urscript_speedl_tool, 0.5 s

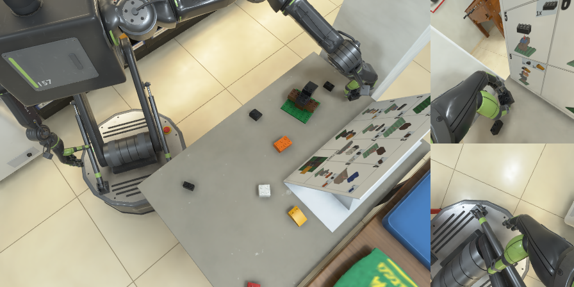R -597 1244 492, 75 63 21, -51 74 -44, 96, tips 15 -12 123, 21 106 124, 4 106 125, -13 107 122, -28 104 102. L 430 833 542, 0 100 -1, -96 0 -28, 26, tips 16 -26 124, 24 -67 125, 7 -67 125, -10 -40 58, -21 -40 53. Base. Camera 1624, -1 92 40, 100 2 0

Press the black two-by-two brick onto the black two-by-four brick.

speedl(in_tool([0.000, 0.000, 0.000, 0.00, 0.00, 0.00]), a=5) # right
rq_move(0) # right
set_thumb([0.000, 0.000, 0.000]) # right
set_index([0.000, 0.000, 0.000]) # right
set_middle([0.000, 0.000, 0.000]) # right
set_ring([0.000, 0.000, 0.000]) # right
set_little([0.000, 0.000, 0.000]) # right
speedl(in_tool([0.000, 0.005, -0.035, 0.00, 0.00, 0.15]), a=5) # left
rq_move(224) # left
set_thumb([0.000, 0.000, 0.000]) # left
set_index([0.000, 0.000, 0.000]) # left
set_middle([0.000, 0.000, 0.000]) # left
set_ring([-0.001, -0.005, -0.002]) # left
set_little([-0.001, -0.003, -0.003]) # left
set_base([0.000, 0.000, 0.000])
